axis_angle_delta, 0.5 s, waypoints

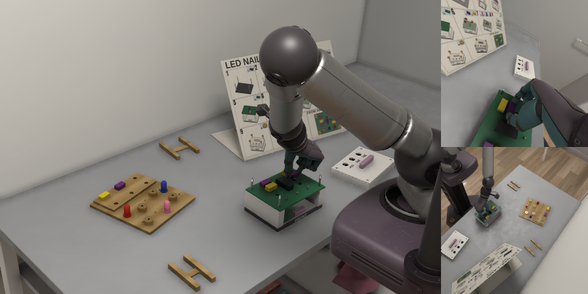R 432 -89 94, 21 -2 -98, -8 -100 1, 13, tips 15 27 124, 15 66 125, 6 45 63, -10 42 56, -22 41 51. Base. Camera -356 961 891, 62 -61 -49, -69 -73 3

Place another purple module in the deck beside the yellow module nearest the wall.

position: 0.0 0.0 -0.5; rotation: 0.92 -0.33 -0.20 0.1; gripper: 0.0; thumb: 0.1 1.1 -0.3; index: 0.2 -1.1 -0.3; middle: 0.0 0.0 0.0; ring: -0.1 0.0 0.1; little: 0.1 -0.1 0.1
base: 0.0 0.0 0.0
